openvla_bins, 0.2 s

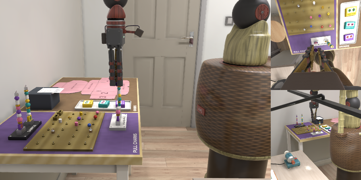R -66 -36 840, 0 96 27, 8 -27 96, 14. Base. Camera 368, 1 -96 -27

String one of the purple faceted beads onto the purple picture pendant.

130 132 130 121 128 129 19 128 128 128
